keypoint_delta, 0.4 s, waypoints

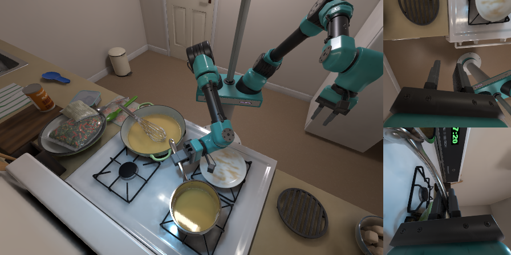R -52 590 340, -87 -1 -49, 6 -99 -9, 10. L 459 445 425, -19 96 -18, -70 0 71, 30. Camera 730, 1 76 65, 100 -1 0

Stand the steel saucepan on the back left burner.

R500502500498532504502471497 L500499500500501500500501500
